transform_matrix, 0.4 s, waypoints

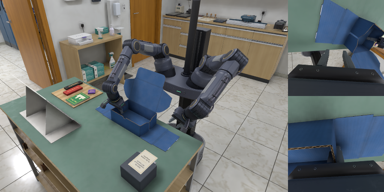R 573 -129 19, -31 0 -95, 0 -100 0, 3. L 531 247 102, -15 -60 -79, 30 -79 54, 41. Base. Camera 1247 635 770, -65 -55 -53, -65 76 0
right matrix: 0.952 -0.001 -0.307 0.573 -0.001 -1.000 0.000 -0.129 -0.307 0.000 -0.952 0.019; gripper: 0.003
left matrix: 0.942 0.298 -0.154 0.531 0.152 -0.789 -0.596 0.247 -0.299 0.538 -0.788 0.102; gripper: 0.041
base: 0.000 0.000 0.000

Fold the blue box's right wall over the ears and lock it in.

right matrix: 0.940 0.003 -0.341 0.569 0.002 -1.000 -0.003 -0.129 -0.341 0.002 -0.940 0.013; gripper: 0.001
left matrix: 0.984 0.149 -0.096 0.550 0.103 -0.923 -0.371 0.255 -0.144 0.356 -0.923 0.094
